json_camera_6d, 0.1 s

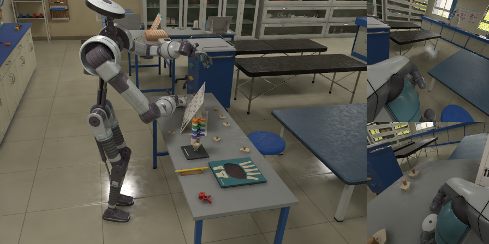R -57 -133 2857, -31 34 89, 91 -16 39, 31, tips 24 22 135, 24 93 136, 9 55 93. L 210 -435 2602, 63 78 8, -40 41 -82, 31, tips 24 -23 135, 24 -94 137, 9 -54 93. Base. Camera 1210, 3 -89 -46
{"right": {"position": [-0.057, -0.133, 2.857], "rotation": [-0.276, -0.925, 0.261, 0.908, -0.163, 0.385], "gripper": 0.031, "thumb": [0.024, 0.022, 0.135], "index": [0.024, 0.093, 0.136], "middle": [0.009, 0.055, 0.093]}, "left": {"position": [0.210, -0.435, 2.602], "rotation": [0.670, -0.480, -0.566, -0.400, 0.409, -0.820], "gripper": 0.031, "thumb": [0.024, -0.023, 0.135], "index": [0.024, -0.094, 0.137], "middle": [0.009, -0.054, 0.093]}, "base": [0.000, 0.000, 0.000]}

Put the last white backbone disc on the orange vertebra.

{"right": {"position": [-0.059, -0.131, 2.859], "rotation": [-0.270, -0.926, 0.264, 0.912, -0.158, 0.379], "gripper": 0.032, "thumb": [0.023, 0.022, 0.136], "index": [0.024, 0.093, 0.136], "middle": [0.009, 0.055, 0.092]}, "left": {"position": [0.210, -0.435, 2.603], "rotation": [0.670, -0.480, -0.566, -0.400, 0.409, -0.820], "gripper": 0.031, "thumb": [0.024, -0.023, 0.135], "index": [0.024, -0.094, 0.137], "middle": [0.009, -0.054, 0.093]}, "base": [0.000, 0.000, 0.000]}
